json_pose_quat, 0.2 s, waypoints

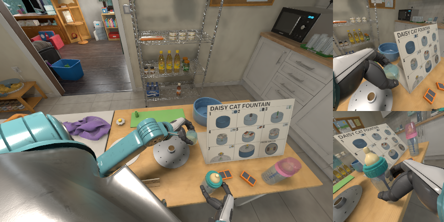R 348 17 55, 41 80 -44, 89 -45 -1, 50, tips 15 12 124, 21 77 125, 4 78 125. L 417 174 181, 33 -57 -76, -87 -50 0, 43, tips 16 -16 124, 24 -73 125, 7 -76 125. Base. Head 40 45. Camera 110 52 647, 54 45 -71, 64 -76 0
{"right": {"position": [0.348, 0.017, 0.055], "rotation": [0.279, -0.724, -0.442, -0.451], "gripper": 0.050, "thumb": [0.015, 0.012, 0.124], "index": [0.021, 0.077, 0.125], "middle": [0.004, 0.078, 0.125]}, "left": {"position": [0.417, 0.174, 0.181], "rotation": [0.175, 0.811, -0.470, 0.302], "gripper": 0.043, "thumb": [0.016, -0.016, 0.124], "index": [0.024, -0.073, 0.125], "middle": [0.007, -0.076, 0.125]}, "base": [0.000, 0.000, 0.000], "head": [0.701, 0.788]}

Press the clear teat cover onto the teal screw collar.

{"right": {"rotation": [0.280, -0.723, -0.442, -0.451], "gripper": 0.035, "thumb": [0.018, 0.050, 0.114], "index": [0.021, 0.055, 0.120], "middle": [0.004, 0.065, 0.122]}, "left": {"position": [0.408, 0.124, 0.201], "rotation": [0.197, 0.773, -0.528, 0.292], "gripper": 0.028, "thumb": [0.017, -0.042, 0.118], "index": [0.023, -0.060, 0.122], "middle": [0.006, -0.063, 0.121]}}
